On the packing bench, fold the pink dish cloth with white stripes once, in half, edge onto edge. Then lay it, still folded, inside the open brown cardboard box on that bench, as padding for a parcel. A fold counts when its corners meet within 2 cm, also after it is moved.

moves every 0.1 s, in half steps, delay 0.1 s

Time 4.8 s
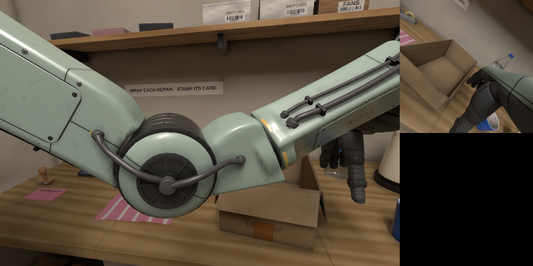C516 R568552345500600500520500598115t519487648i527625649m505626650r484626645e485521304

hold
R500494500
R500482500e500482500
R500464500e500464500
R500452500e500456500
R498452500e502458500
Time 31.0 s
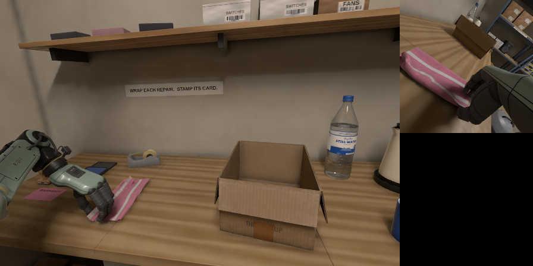C516 R413595386506600503599494486039t520527649i527585650m505585650r484586645e405542303

R500490500502498500500
R500478500508494502500
R502470500510488504500
R504468502510482504500
R506468510510472504500
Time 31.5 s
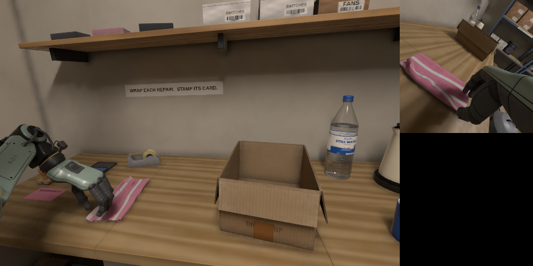C516 R413589386504600509600497492039t520527649i527585650m505585650r484586645e406542299

R507472520508462504500
R509476532506458502500
R510484541502458502500
R512490547498458500500
R512494551496456498500
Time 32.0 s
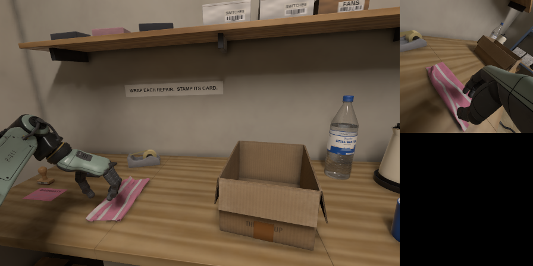C516 R415583394496599512596500528039t520527649i527585650m505585650r484586645e408542292

R512498553494456496500
R512498555494458496500
R512500555496458496500
R512504553496456496500
R512508551498456496500
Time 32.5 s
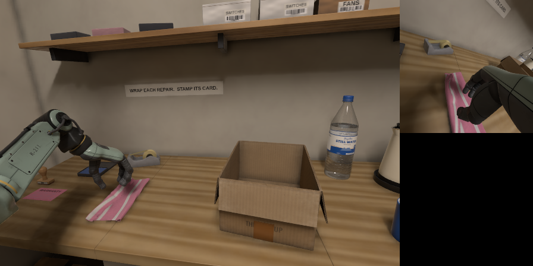C516 R418583409496600505576500565039t520527649i527585650m505585650r484586645e407542298

R512510551498458498500
R512512549498458498500
R510512548500456498500
R510514546500456498500
R512514549500456498500
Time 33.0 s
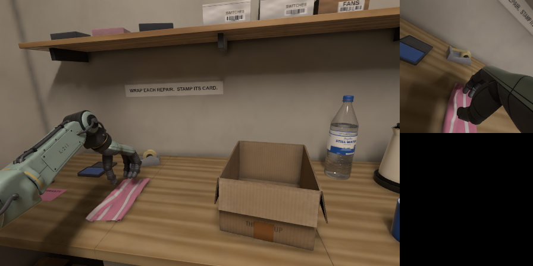C516 R421585422497600501544500590039t520527649i527585650m505585650r484586645e408542306

R510512543500462496500
R508508534500470496500
R503506522500482498500
hold
R500500500500498500500
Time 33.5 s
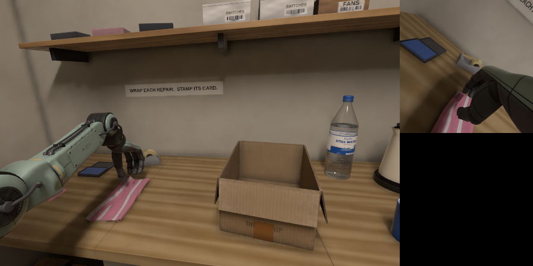C516 R423588431500600500518500598039t520527649i527585650m505585650r484586645e410540315

hold
hold
R506500498
R514500497
R524500491
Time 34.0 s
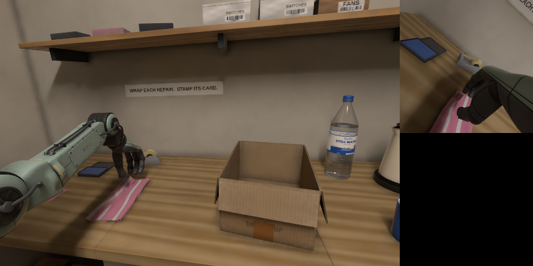C516 R424588430500600500517500599039t520527649i527585650m505585650r484586645e410540315

R531502487
R529508483
R523514481
R509522484
R496524490
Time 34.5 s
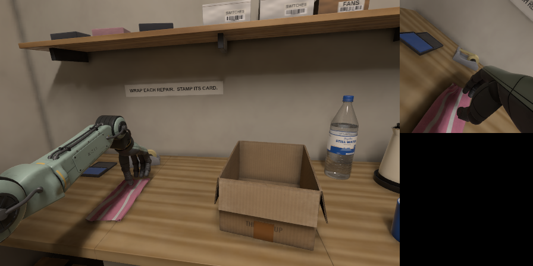C516 R430590426500600500517500599039t520527649i527585650m505585650r484586645e411541313

R484518495
R478508501
R476502505
R476500507
R478500507
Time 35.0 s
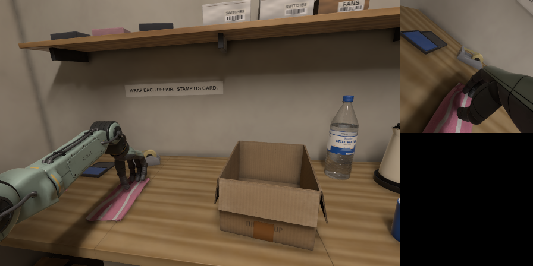C516 R426593426500600500517500599039t520527649i527585650m505585650r484586645e410541311

R478502507
R480504507
R480504507
R482506507
R484508505
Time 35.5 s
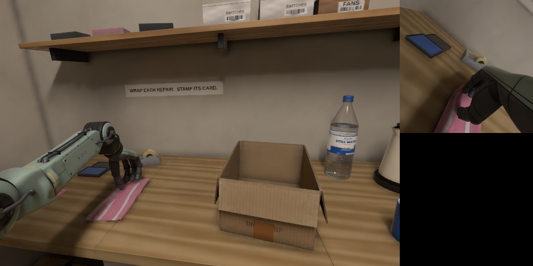C516 R420594428500600500517500599039t520527649i527585650m505585650r484586645e409541312

R488508503
R492506504
hold
hold
hold
R500494500
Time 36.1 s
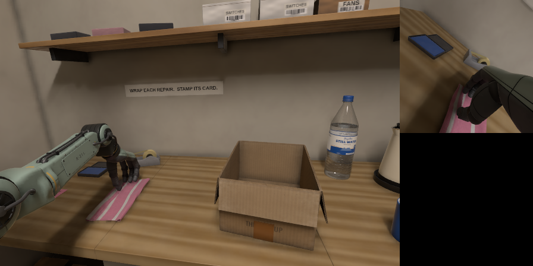C516 R417596429500600500517500599039t520527649i527585650m505585650r484586645e409541313

R502486500
R512484503500498500500
R522486503
R528496503500498500500
R528506503500498500500
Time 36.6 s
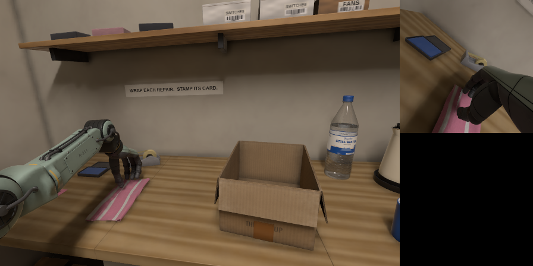C516 R420593430500600500516500599039t520527649i527585650m505585650r484586645e410541314

R520514501
R508516500
R502516500
R500510500
R500504500
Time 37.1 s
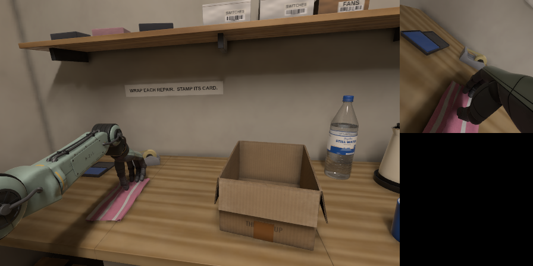C516 R424596430500600500515500599039t520527649i527585650m505585650r484586645e410540314

hold
hold
R500502498t500503500i500496500m500497500r500497500
R500504496t500505500i500495500m500495500r500496500
R500504494i500495500r500496500
R498506494t500504500i500495500m500495500r500496500
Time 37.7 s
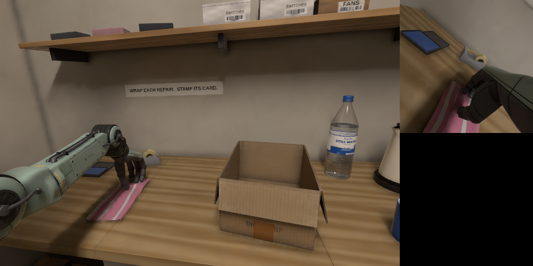C516 R424596429500600500515500599031t520531649i527581650m505581650r484582645e410541314

R498506494t500504500i500495500m500495500r500496500
R498506492i500494500m500495500r500496500
R498508492t500504500i500494500m500495500r500496500
R498508492t500504500i500494500m500495500r500496500
R498508492t500504500i500494500m500495500r500496500
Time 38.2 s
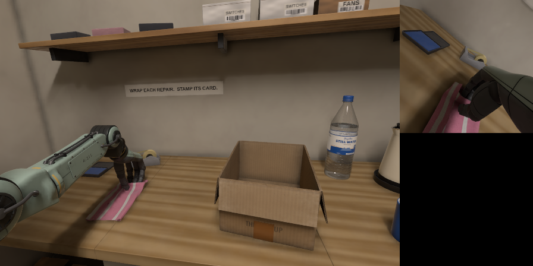C516 R424596428500600501515499599019t520536649i527574650m505574650r484576645e410541312

R498508492t500504500i500494500m500495500r500496500
R498508492t500504500i500494500m500495500r500496500
R498510492t500504500i500493500m500495500r500496500
R500510492t500504500i500493500m500495500r500495500
R498508490t500505500i500498499m500495500r500495500
